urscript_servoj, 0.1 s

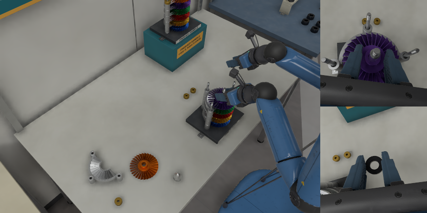R joints -22 -9 119 -22 -70 -150, 504 -132 188, 70 -10 -71, -15 -99 0, 31. L joints -35 -18 123 -16 -63 -159, 431 36 175, 68 -18 -71, -26 -97 0, 41. Torso joints 775. Base. Camera 116 724 1004, 43 -45 -78, -73 -69 -1
servoj([-0.3814, -0.1654, 2.0765, -0.3879, -1.2275, -2.6146]) # right
rq_move(172) # right
servoj([-0.6109, -0.3073, 2.1522, -0.2751, -1.1038, -2.7675]) # left
rq_move(143) # left
set_torso([0.775])
set_base([0.000, 0.000, 0.0000])

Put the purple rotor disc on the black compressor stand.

servoj([-0.3825, -0.1662, 2.0779, -0.3889, -1.2279, -2.6137]) # right
rq_move(199) # right
servoj([-0.6289, -0.3413, 2.2261, -0.2846, -1.1504, -2.7387]) # left
rq_move(160) # left
